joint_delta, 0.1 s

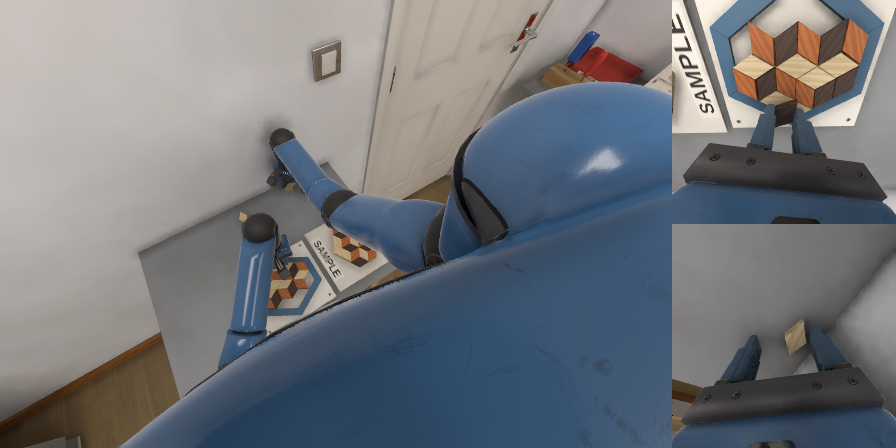R joints 2 36 52 0 -88 52, 640 -230 23, 0 0 -100, 81 59 0, 68. L joints -40 9 100 0 -109 25, 396 -44 63, 1 0 -100, 25 97 0, 26. Torso joints 702. Base. Camera 83 -37 809, 38 -26 -89, -57 -82 0

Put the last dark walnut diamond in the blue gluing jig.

L435481524506491617496 B500500500
